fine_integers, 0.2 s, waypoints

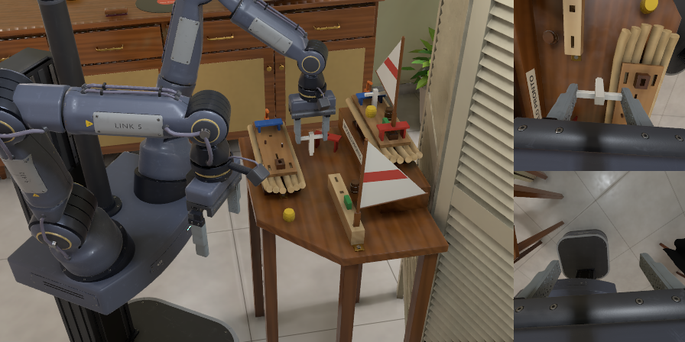R 407 -180 303, 0 0 -100, 0 -100 0, 110. L 381 365 154, 0 0 -100, -84 -54 0, 59. Base. Camera 812 -841 990, -36 72 -59, 91 41 -4
40690,-18033,30341,31416,-3,-44,11000,38050,36461,15430,27587,-14994,40,5888,0,0,0

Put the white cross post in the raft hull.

40686,-18049,30348,31415,-5,-15,11000,32604,39422,15645,27587,-14979,-46,4756,-3,9,1
